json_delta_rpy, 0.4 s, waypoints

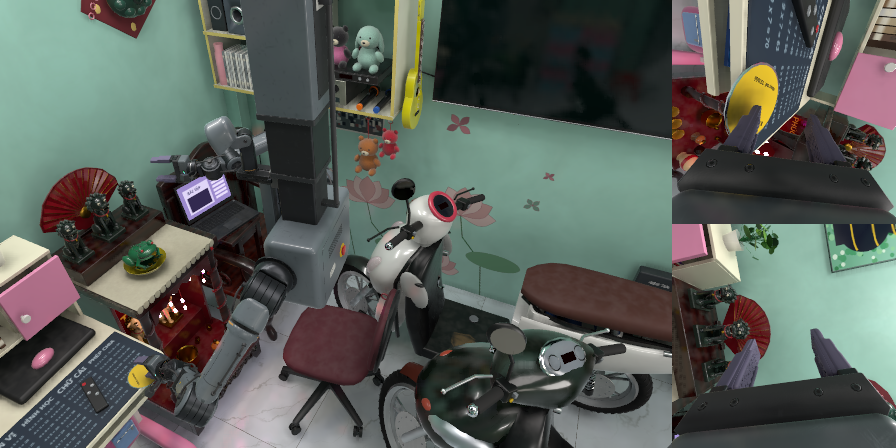R 671 -194 596, 96 28 0, 0 0 100, 70. L 573 281 54, 89 -14 -44, 44 -6 90, 60. Base. Camera -450 1018 1500, 26 -74 -62, -95 -31 -3

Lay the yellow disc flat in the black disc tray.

{"right": {"position": {"x": -0.7, "y": 0.0, "z": -0.5}, "rotation": {"roll": 0.0, "pitch": 0.1, "yaw": 0.0}}, "left": {"position": {"x": -52.6, "y": 7.5, "z": -1.8}, "rotation": {"roll": -1.3, "pitch": -8.0, "yaw": 0.0}}, "base": {"forward": 0.2, "left": 0.0, "turn_left": 0.0}}
